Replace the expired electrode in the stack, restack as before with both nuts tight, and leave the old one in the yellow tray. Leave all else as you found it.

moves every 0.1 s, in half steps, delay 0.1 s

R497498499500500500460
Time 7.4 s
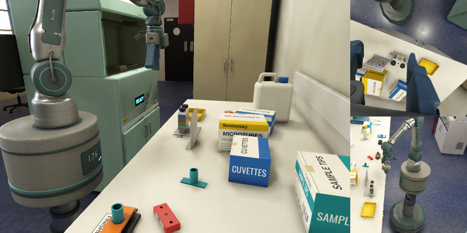C517 R477528526499600500519500598090e403427480

R512498498500512500460
R537498497496530499460
R571498498494554500460
R601498498494574500480
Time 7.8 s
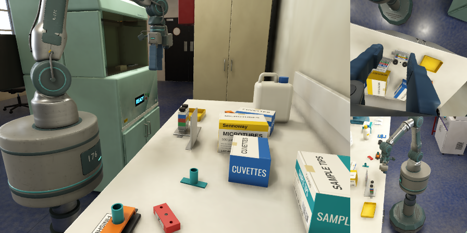C517 R482528526499600498531502595050e406428481

R617508495495590498500
R618520492494600496500
R598548489494606494500
R573576489493608492500
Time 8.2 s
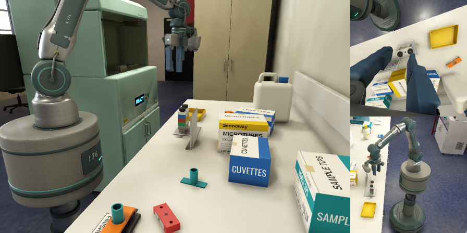C517 R505531526497600495582505558038e424434489

R542598487492602490500
R519604489492594490500
R504592488493576492500
R500568489494554494500
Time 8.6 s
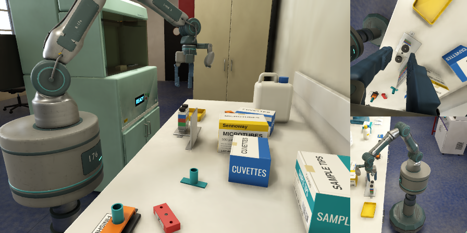C517 R513553523497599490599502487038e439443494

R500536494494530496500
R497512497
hold
hold
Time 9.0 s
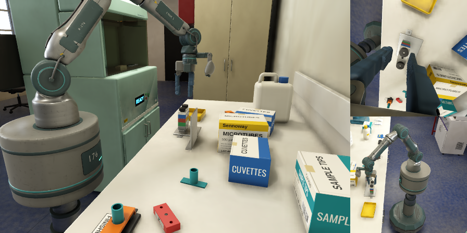C517 R514558523497599488596500473038e442445496

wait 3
R497496497
R495494498
hold
hold
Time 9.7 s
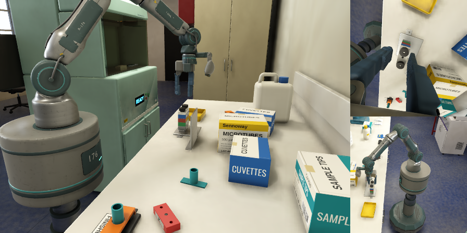C517 R513557522497599488597500474038e441445496

hold
R499506485511524496500
R498516477519544493500
R499530473519544493500
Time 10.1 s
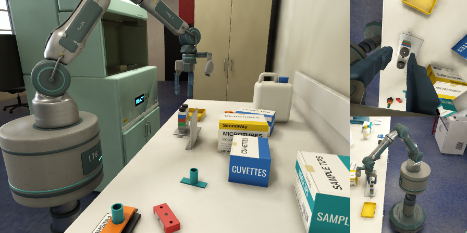C517 R513558521498600492594499465038e441443493

R497542484513528495500
R498548494506514498500
R496542499
R496528501
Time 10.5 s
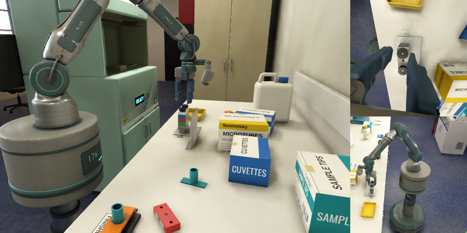C517 R513566519499600500586501449038e442444491

R494516500501500497481
hold
R494500500
hold
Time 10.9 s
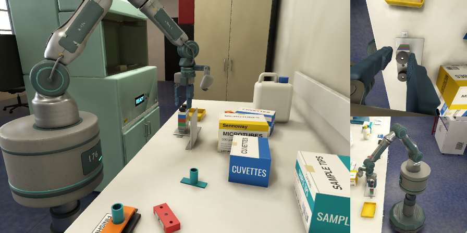C517 R513570519500600500586500448032e444446492

hold
hold
hold
R499498503501474502500
R499498504501446502500
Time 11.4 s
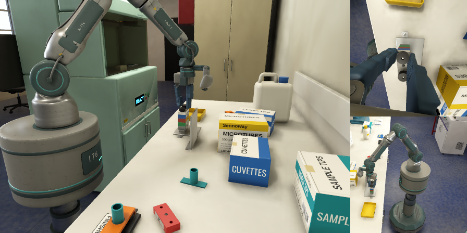C517 R513570519501600500586499448028e444445492

R501498508500414500500
R498496513500394500500
R496496514500382500500
R492496513500382500500
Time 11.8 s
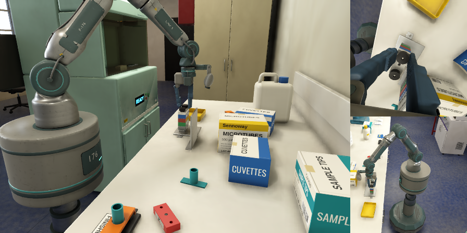C517 R513570521500600500600500498028e444446493

R489496512500382500500
R487496511500382500500
R484496510500380500500
R481496507500380500500
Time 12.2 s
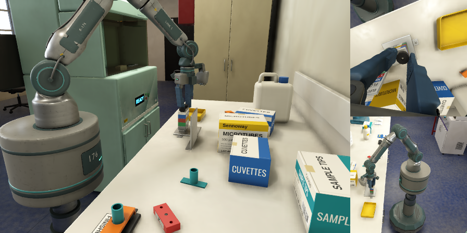C517 R512570523500600500569500572028e444446494

R480496503500380500500
R479496501498382501500
R480496497498382501500
R481496494498382501500
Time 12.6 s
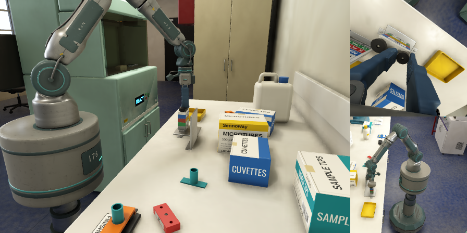C517 R510570525501600500494500600028e442445495

R481496490498382501500
R483496487498382501500
R486496486498380501500
R488496483497380499500
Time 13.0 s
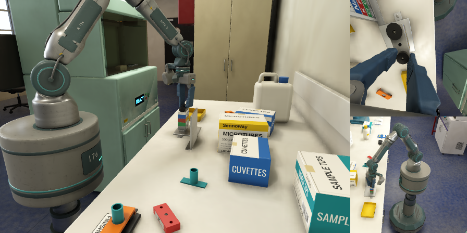C517 R507570523500600501423499563028e441444494

R491496482497382499500
R496496482497382499500
R498496482497380499500
R502496482497380499500
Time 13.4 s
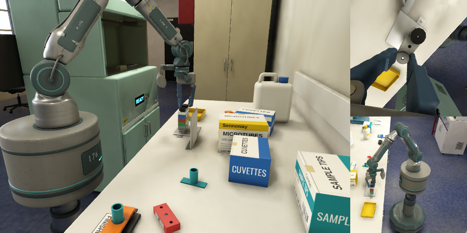C517 R506570521499600501401500486028e440443492

R505496483497380497500
R508496487499382496500
R509496488499382498500
R510496492499384498500
